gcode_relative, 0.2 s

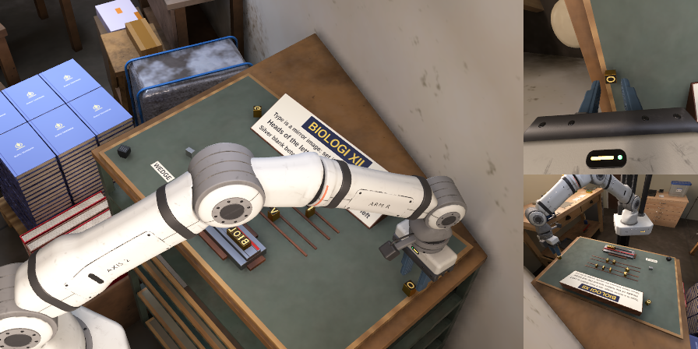R 485 -542 67, 0 0 -100, 51 86 0, 32. Camera -234 -567 1092, 60 29 -75, 44 -90 0

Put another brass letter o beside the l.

G91 G1 X0.1 Y-0.1 Z-9.4
